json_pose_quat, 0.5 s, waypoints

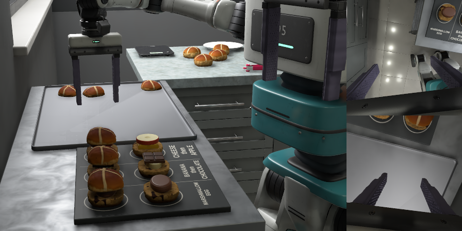R 447 -344 106, 1 0 -100, 97 -23 1, 84. L 345 283 272, 0 0 -100, 0 -100 0, 128. Base. Camera 891 872 465, -46 -84 -30, -88 48 0
{"right": {"position": [0.447, -0.344, 0.106], "rotation": [0.001, 0.784, 0.621, 0.003], "gripper": 0.084}, "left": {"position": [0.345, 0.283, 0.272], "rotation": [0.000, 1.000, 0.000, 0.000], "gripper": 0.128}, "base": [0.000, 0.000, 0.000]}

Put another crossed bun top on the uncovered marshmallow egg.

{"right": {"position": [0.385, -0.529, 0.089], "rotation": [0.000, 0.742, 0.670, -0.001]}}
